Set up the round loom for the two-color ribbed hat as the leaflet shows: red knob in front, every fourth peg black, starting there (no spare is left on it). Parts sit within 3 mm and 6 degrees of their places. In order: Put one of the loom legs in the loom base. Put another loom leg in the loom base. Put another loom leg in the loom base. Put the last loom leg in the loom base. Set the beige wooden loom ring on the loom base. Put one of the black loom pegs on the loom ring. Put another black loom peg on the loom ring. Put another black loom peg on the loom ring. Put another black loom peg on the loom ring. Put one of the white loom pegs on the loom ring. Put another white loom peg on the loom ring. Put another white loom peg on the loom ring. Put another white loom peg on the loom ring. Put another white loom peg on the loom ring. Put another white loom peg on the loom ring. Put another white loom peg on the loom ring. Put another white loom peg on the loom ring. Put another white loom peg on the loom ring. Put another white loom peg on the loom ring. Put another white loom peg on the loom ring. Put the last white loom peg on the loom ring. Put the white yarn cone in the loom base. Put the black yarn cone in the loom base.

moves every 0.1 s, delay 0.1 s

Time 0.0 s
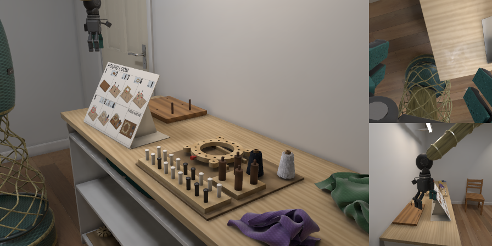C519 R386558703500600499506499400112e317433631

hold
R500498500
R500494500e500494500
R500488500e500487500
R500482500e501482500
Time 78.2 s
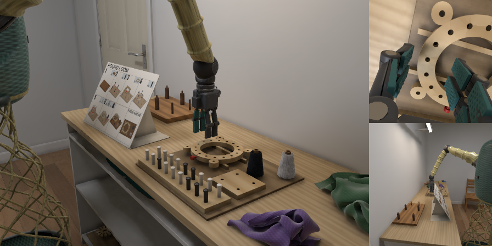C519 R517611546500600500556500417058e471450504

R499522500
R498520500
R498516500
R499508501
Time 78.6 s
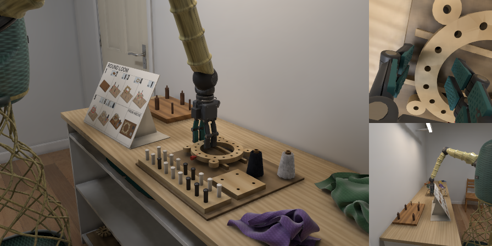C519 R517621546500600500556500417058e475456508

hold
hold
R500499500500500500468
R500500500
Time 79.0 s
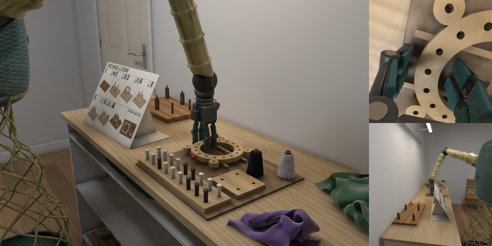C519 R517622546500600500556500417058e475458509

hold
hold
hold
hold
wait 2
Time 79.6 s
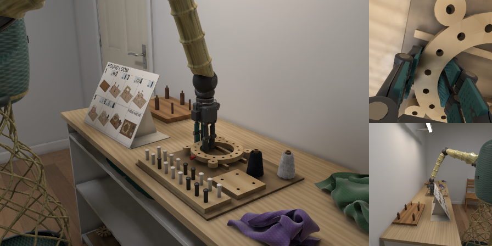C519 R517622546500600500556500417036e476458509

R499490500
R499479501
R499464501
R499452501e484469483
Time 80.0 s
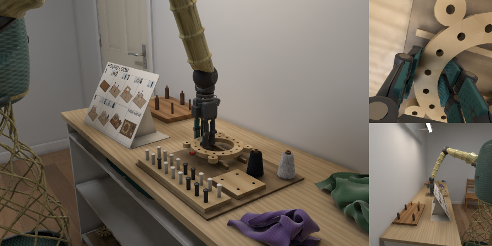C519 R517617546500600500556500417036e474455508

R499445502
R497445505
R494450516
R489458529
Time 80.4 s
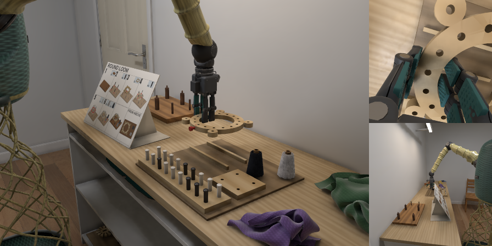C519 R516594548500600501556500417036e466440501

R484473542e492480524
R480487550
R480497552
R480500552
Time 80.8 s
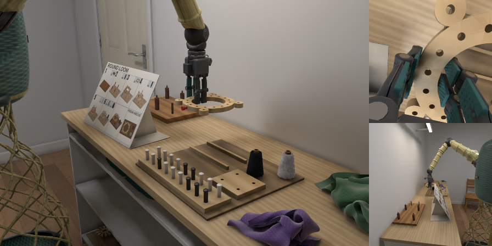C519 R509584566500600500556500417036e462430510

R479501552e499498542
R479500552
R479501552
R480501553
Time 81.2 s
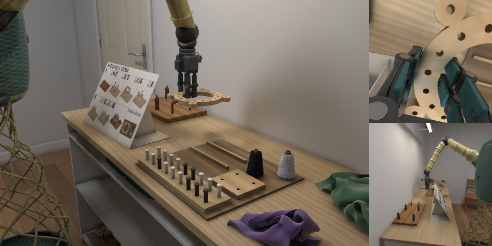C519 R501585589500600500556500417036e461429530

R480501552e495503541
R480500552e494503539
R480501551
R480501551
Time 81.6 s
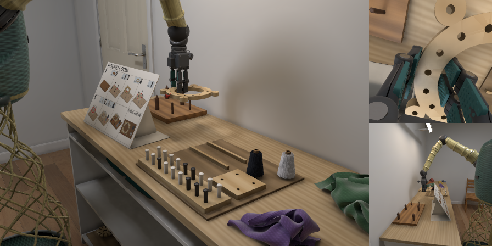C519 R492586612500600499556500417036e459430549

R479501552
R479501552e490507538
R480501552e490509536
R480501551
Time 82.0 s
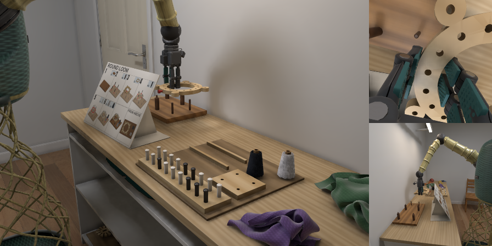C519 R483587635500600499556500417036e455432567

R480501552
R480501552
R480501552e487512534
R479501551e487514533
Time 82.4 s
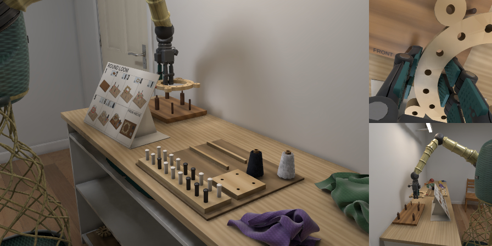C519 R475588658500600499556500417036e450437583

R480502551e486515534
R480502552e484516534
R480503552e484518533
R480506550
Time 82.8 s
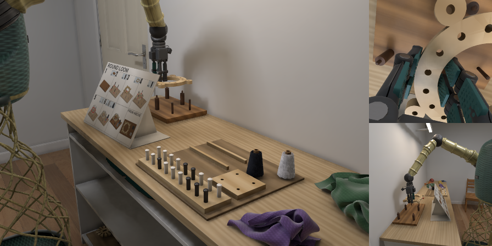C519 R466589681500600499556500417036e444444598

R482514547
R484522541
R489524526
R495521512
